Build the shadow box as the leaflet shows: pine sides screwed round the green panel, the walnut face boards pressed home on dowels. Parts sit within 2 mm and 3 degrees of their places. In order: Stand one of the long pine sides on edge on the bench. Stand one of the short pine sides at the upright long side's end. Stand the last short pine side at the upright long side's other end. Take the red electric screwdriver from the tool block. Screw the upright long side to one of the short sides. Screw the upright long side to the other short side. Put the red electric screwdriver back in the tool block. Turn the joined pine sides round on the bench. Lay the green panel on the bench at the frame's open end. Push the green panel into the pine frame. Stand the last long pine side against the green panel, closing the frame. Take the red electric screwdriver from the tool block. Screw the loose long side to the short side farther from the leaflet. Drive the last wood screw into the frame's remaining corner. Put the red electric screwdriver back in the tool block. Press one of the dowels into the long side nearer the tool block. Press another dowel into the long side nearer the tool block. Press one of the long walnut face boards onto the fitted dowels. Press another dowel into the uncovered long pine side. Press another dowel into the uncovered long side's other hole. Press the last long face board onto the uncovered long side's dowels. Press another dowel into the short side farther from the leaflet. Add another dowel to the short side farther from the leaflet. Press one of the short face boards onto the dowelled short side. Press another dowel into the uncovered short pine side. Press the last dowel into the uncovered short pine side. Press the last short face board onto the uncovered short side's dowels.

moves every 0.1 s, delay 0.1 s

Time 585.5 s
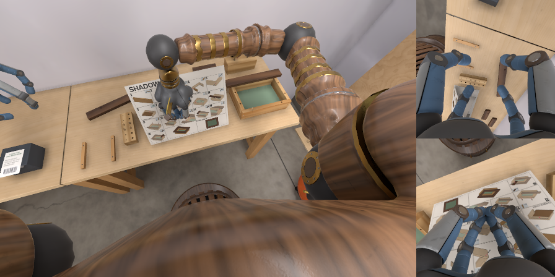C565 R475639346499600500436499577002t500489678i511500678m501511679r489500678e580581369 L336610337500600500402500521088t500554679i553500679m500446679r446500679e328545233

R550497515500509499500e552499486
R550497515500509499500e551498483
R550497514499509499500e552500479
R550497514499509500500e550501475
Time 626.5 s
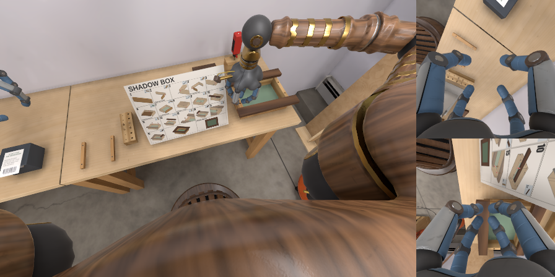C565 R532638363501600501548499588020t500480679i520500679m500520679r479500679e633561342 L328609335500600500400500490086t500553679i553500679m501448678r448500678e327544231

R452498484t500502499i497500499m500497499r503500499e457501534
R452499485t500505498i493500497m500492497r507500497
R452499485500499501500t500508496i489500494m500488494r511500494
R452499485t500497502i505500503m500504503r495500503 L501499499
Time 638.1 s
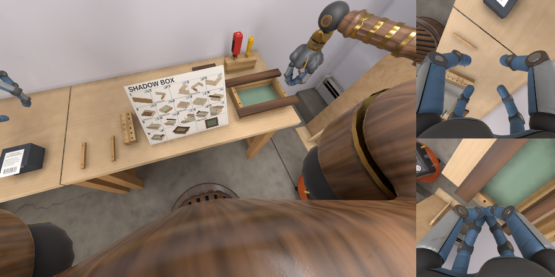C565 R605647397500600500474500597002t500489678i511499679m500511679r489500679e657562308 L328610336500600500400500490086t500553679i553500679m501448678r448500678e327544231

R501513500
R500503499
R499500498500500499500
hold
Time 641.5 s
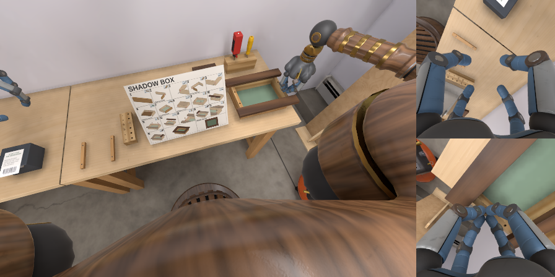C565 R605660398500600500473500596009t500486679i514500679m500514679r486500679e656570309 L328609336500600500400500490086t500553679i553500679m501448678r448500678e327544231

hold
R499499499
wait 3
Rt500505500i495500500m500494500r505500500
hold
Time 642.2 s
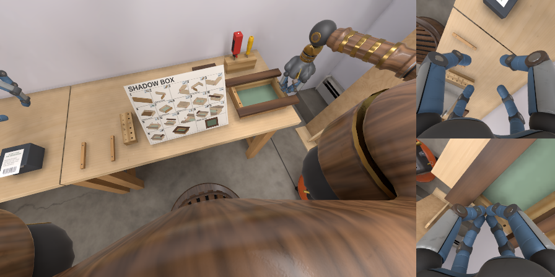C565 R605660398500600500473500596008t500486679i514500679m500514679r485500679e656570309 L328609336500600500400500490086t500553679i553500679m501448678r448500678e327544231

Rt500506500i495500500m500493499r501500500
Rt500502499i493500499
Rt500514492i480500488m500479487r520500488
Rt500524483i467500474m501465473r534500476
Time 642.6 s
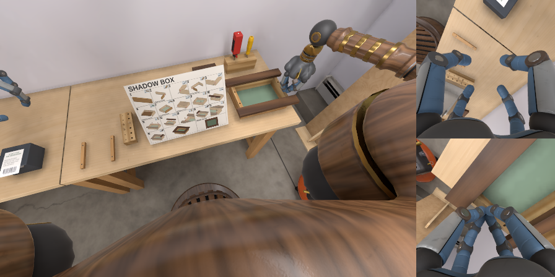C565 R605660398500600500473500596001t500490680i510500680m499510680r488500679e656570309 L328609336500600500400500490086t500553679i553500679m501448678r448500678e327544231

R500501498t500526481i464500470m501463469r536500473
R500503498t500522484i472499477m501468474r529501478
R500505498t500518488i477499483m501472480r524501483
R500508499t500515491i482499488m501477485r519500488
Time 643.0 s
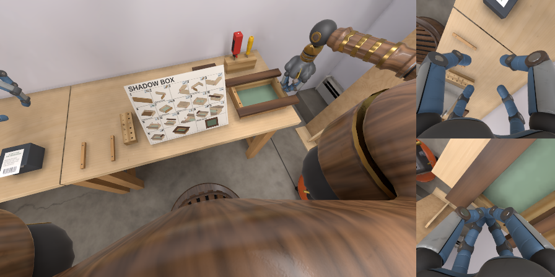C565 R605660398500600500473500596000t500491679i508501677m499509679r492500677e656570309 L328609336500600500400500490086t500553679i553500679m501448678r448500678e327544231

R500510499t500511493i486499491m501482489r514500492
R500512498t500508495i492499495m501487493r509500496
R499514498t500505497i496499497m501491495r505501498
R499516498i497500498e498505503
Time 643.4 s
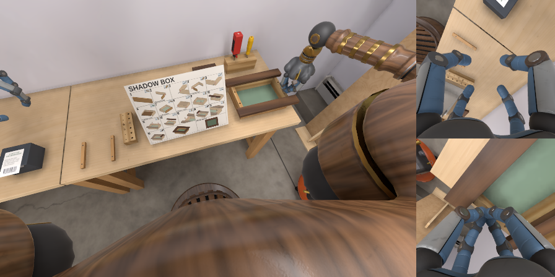C565 R606662399501600501474500596000t500490679i506500676m499509679r493500676e656572309 L328609336500600500400500490086t500553679i553500679m501448678r448500678e327544232

R499517498e498505503
R499518498e498509502
R499519498
R499519498
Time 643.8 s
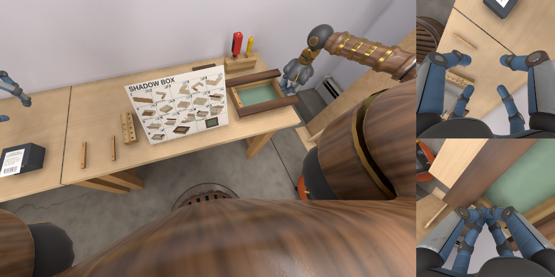C565 R606663399501600501474499596000t500491678i507500676m500508679r493499676e656572310 L328610336500600500400500490086t500553679i553500679m501448678r448500678e327544232

R499519498
R499519498
R499519498
hold
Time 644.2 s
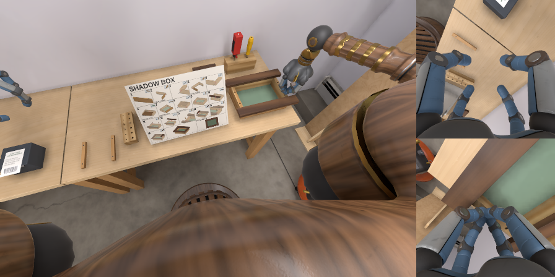C565 R606664400501600501474499596000t500491679i507500676m500508679r493499676e656572311 L328610336500600500400500490086t500553679i553500679m501448678r448500678e328544233

hold
R499519497
R499521497
hold
R499522498
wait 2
R499516497t500503499i498500500m500496498r502500500
R499511497t500501500i499500500m500500501r501500500
R499507497t500499500i501500500m500501500r499500500
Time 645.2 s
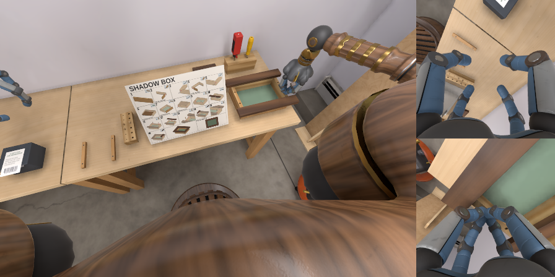C565 R606664399501600501474500596000t500489679i507500676m500509679r493499675e656572310 L328610336500600500400500490086t500553679i553500679m501448678r448500678e327544233

R499503497t500498499i502500500m500501499r498500500
R499499498t500498499i503500500m500502499r498500500
R499496498i503500500r498500500
R499495498t500499500i502500500
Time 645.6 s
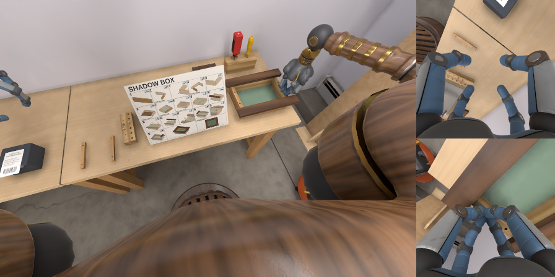C565 R605663398500600500473500596006t500487679i509500676m500512679r490499675e656572309 L328609336500600500400500490086t500553679i553500679m501448678r448500678e327544231

R500495499t500499500i501500501m500502500r498500501
Ri502500502r498500502
Ri503500503r498500503
Rr498501502
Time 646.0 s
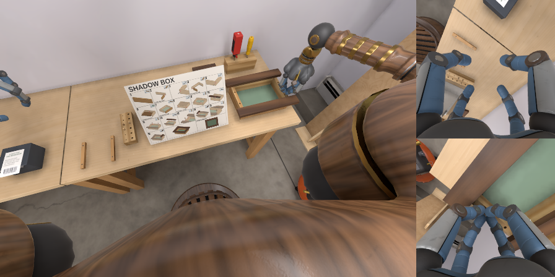C565 R605662398500600500473500596009t500485679i512500678m500514679r488499677e656572309 L328609336500600500400500490086t500553679i553500679m501448678r448500678e327544231

hold
Rt500503500i498500500m500497500r501500501
Rt500505500i495500500m500494500r504500501
Rt500505500i495500500
R500499499t500506499i494500499m500493499r506500499
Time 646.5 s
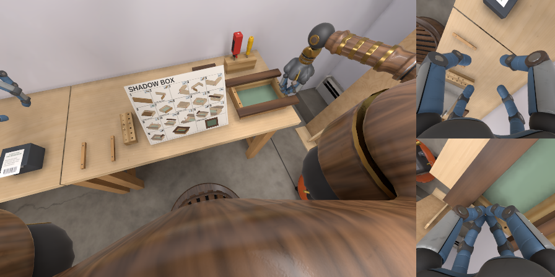C565 R605662398500600500473500596005t500488680i512500680m500512680r488500680e656572309 L328609336500600500400500490086t500553679i553500679m501448678r448500678e327544231

Rt500504498i494500497m500493497r506500497
R500500499t500506497i491500496m500490495r509500496
R500502499t500507497
R500504499
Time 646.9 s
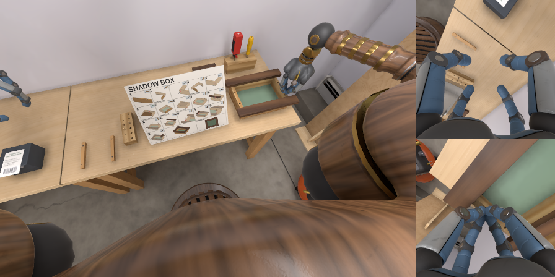C565 R605662398500600500473500596003t500489680i511500681m500511681r489500680e656572309 L328609336500600500400500490086t500553679i553500679m501448678r448500678e327544231

R501504499
R500505499
R500507499m502492496r507499496
R499509498t500506496i492500495m501490494r510500494e498504503
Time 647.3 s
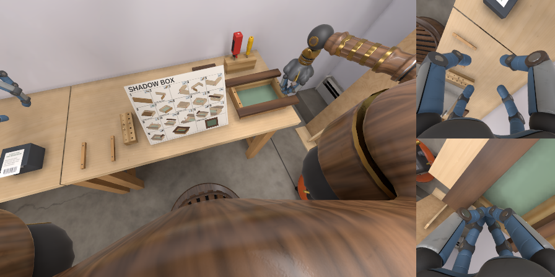C565 R605664398500600500473500596000t500491680i508500679m499509680r491500679e656573309 L328609336500600500400500490086t500553679i553500679m501448678r448500678e327544231

R499512498e498504503
R499514498i491499495r509500495
R499515498
R499516498
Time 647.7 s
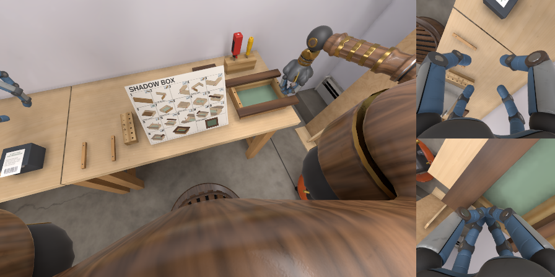C565 R606664399501600501474499596000t500491679i507501679m500508679r490499679e656573310 L328610336500600500400500490086t500553679i553500679m501448678r448500678e327545232

R500517498
hold
R500517498
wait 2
R500511498t500504498i495500497m500495497r506501497
R500506498t500500501i499500500m500499500r501500500
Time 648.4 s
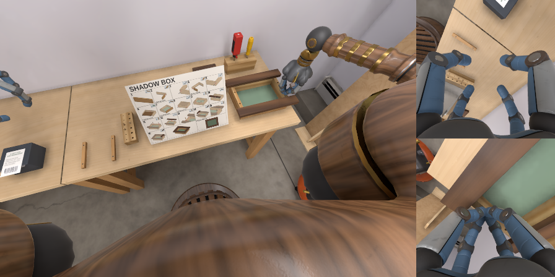C565 R606665399501600501473499596000t500491679i508500679m500509679r489499680e656573311 L328610336500600500400500490086t500553679i553500679m501448678r448500678e328545233

R500503498t500499500i501500500m500501500r499500500
R500499498t500498500i502500500m500501500r499500500
R500494498t500498499i502500499m500502499r498500499
R500488498t500497499i503500499m500503499r498500499
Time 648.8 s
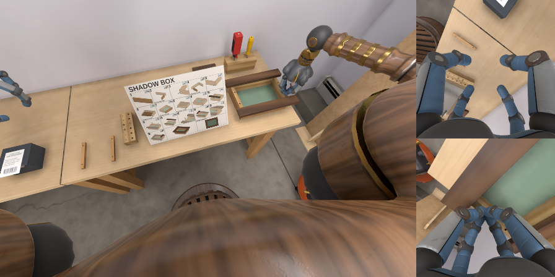C565 R605664398500600500473500596003t500488680i510500679m500511680r486499681e656572309 L328610336500600500400500490086t500553679i553500679m501448678r448500678e327544231

R500481499t500493500i508500500m500507500r494500499e501487501
R501478499t500494500m500506500r495501499
R500481499r497501500
R500485499r499501500
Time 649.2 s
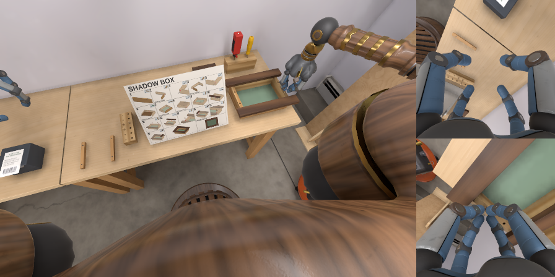C565 R605655398500600500473500596015t500482679i517500679m500517679r482499679e657567308 L328609335500600500400500490086t500553679i553500679m501448678r448500678e327544231

R500492499
R501497499
hold
hold
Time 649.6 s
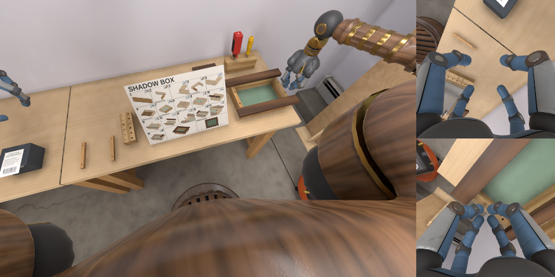C565 R605653398500600500473500596017t500481679i518500679m500518679r481500679e657566308 L328609336500600500400500490086t500553679i553500679m501448678r448500678e327544231

R500500499
hold
hold
R500501499
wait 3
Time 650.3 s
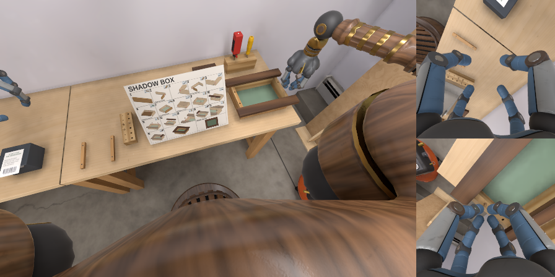C565 R605653398500600500473500596017t500481679i518500679m500518679r481500679e657566308 L328609336500600500400500490086t500553679i553500679m501448678r448500678e327544231

R488497493500499500500
R475495487500497500500
R464494482500496500500e497497507
R457493478500495500500e495494511
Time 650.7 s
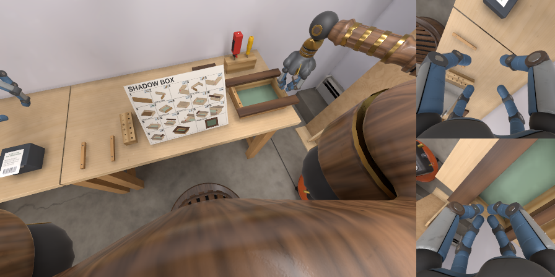C565 R598652394500600500471500596017t500481679i518500679m500518679r481500679e656566309 L328609336500600500400500490086t500553679i553500679m501448678r448500678e327544231

R454492476500495500500e493496514
R453492476500495501500e492500515
R454492477500495501500e490500518
R454493477499495500500e489498522
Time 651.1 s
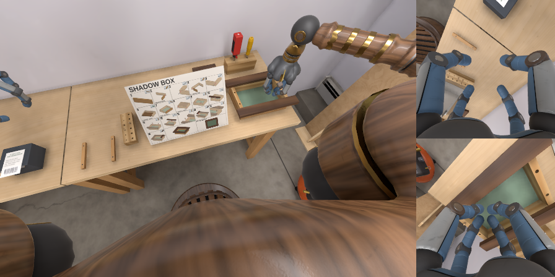C565 R577650384500600501463499593017t500481679i518500679m500518679r481500679e654565313 L328610336500600500400500490086t500553679i553500679m501448678r448500678e327545231

R455493477499495500500e485499525
R454492477499495501500e483501526
R454492477500495501500e482499527
R454494477500495501500e478501530
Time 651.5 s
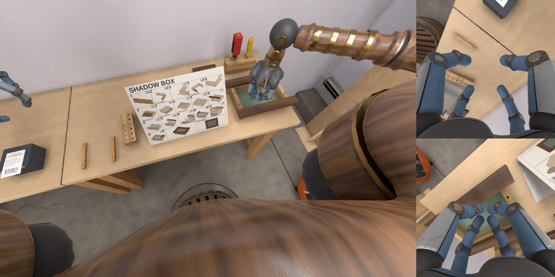C565 R557647375500600500457500590017t500481679i518500679m500518679r481500679e649564323 L328611336500600500400500490086t500553679i553500679m501448678r448500678e327544231

R454492478500495501500e474501532
R454493478499495500500e470501535
R454494478499495500500e466501536
R453494479500494501500e466502534
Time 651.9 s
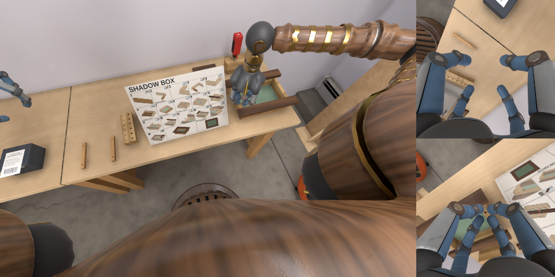C565 R533643364501600500449500586017t500481679i518500679m500518679r481500679e634563341 L328610335500600500400500490086t500553679i553500679m501448678r448500678e327544231

R453494480500494501500e462501534
R453495481499494501500e456501534
R452496482499494501500
R452496483500494501500
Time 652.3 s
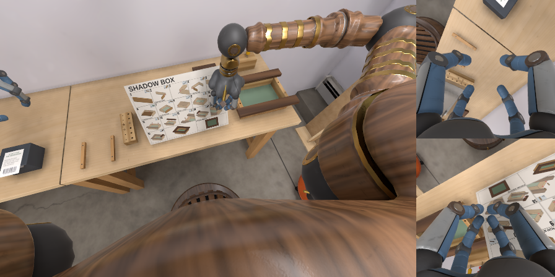C565 R515640357501600500442500582017t500481679i518500679m500518679r481500679e621562353 L328609335500600500400500490086t500553679i553500679m501448678r448500678e327544231

R452496483500494501500
R452497484500494501500e447500525
R452498485500494500500 Le500500503
R452497486500494500500
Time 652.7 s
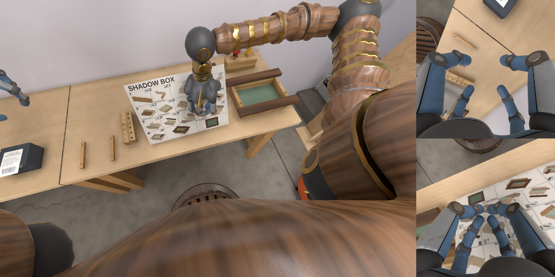C565 R493638350501600500435500576017t500481679i518500679m500518679r481500679e598561366 L328608335500600500400500490086t500553679i553500679m501448678r448500678e328543231

R452497486500493501500
R452499485500493501500
R451497486500493501500
R451497486500493501500
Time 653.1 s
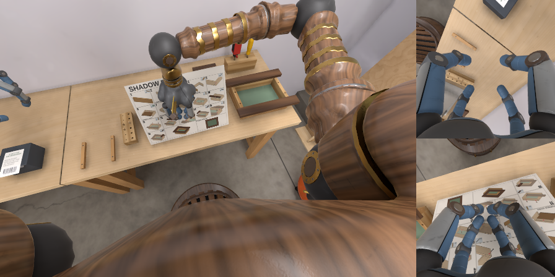C565 R468638343501600500426501568017t500481679i518500679m500518679r481500679e567564373 L329610335500600500400500490086t500553679i553500679m501448678r448500678e328544231

R452498486500494501500e447499502
R452498485500494501500e447497499
R452497485501493502500
R451497486501493502500
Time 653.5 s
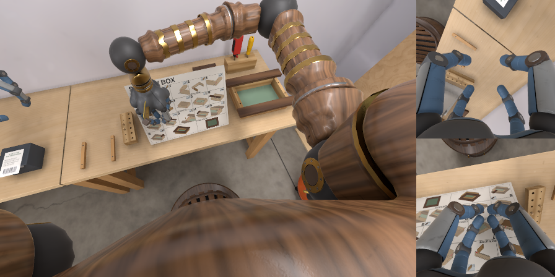C565 R448638338501600500421501561017t500481679i518500679m500518679r481500679e549563374 L329610335500600500400500490086t500553679i553500679m501448678r448500678e328544231

R451498487500494501500e449501491
R451499488500494501500e449500488
R451500490500493501500e452503486
R451502494500493501500e454504484
